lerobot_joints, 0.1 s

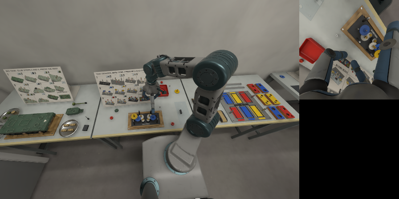R joints 40 -81 10 114 -1 56 -50, 441 118 167, 0 1 -100, -3 100 1, 21, tips 0 -20 158, 124 0 139, 0 20 157, -124 0 138. Torso joints 572. Base. Camera 12 158 754, 58 -4 -82, -7 -100 0
{"j1.pos": 40.3, "j2.pos": -81.3, "j3.pos": 9.8, "j4.pos": 113.5, "j5.pos": -0.7, "j6.pos": 56.5, "j7.pos": -49.9, "grip.pos": 13, "thumb_x.pos": 0.0, "thumb_y.pos": -19.7, "thumb_z.pos": 157.5, "index_x.pos": 123.6, "index_y.pos": 0.0, "index_z.pos": 138.6, "middle_x.pos": 0.0, "middle_y.pos": 20.2, "middle_z.pos": 157.4, "ring_x.pos": -123.9, "ring_y.pos": 0.0, "ring_z.pos": 138.0, "t1.pos": 572.1, "forward.pos": 0.0, "left.pos": 0.0, "turn_left.pos": 0.0}

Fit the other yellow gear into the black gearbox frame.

{"j1.pos": 43.5, "j2.pos": -75.8, "j3.pos": 11.7, "j4.pos": 111.7, "j5.pos": 0.0, "j6.pos": 56.8, "j7.pos": -59.7, "grip.pos": 13, "thumb_x.pos": 0.0, "thumb_y.pos": -19.8, "thumb_z.pos": 157.5, "index_x.pos": 123.7, "index_y.pos": 0.0, "index_z.pos": 138.8, "middle_x.pos": 0.0, "middle_y.pos": 20.3, "middle_z.pos": 157.4, "ring_x.pos": -123.8, "ring_y.pos": 0.0, "ring_z.pos": 138.1, "t1.pos": 572.0, "forward.pos": 0.0, "left.pos": 0.0, "turn_left.pos": 0.0}
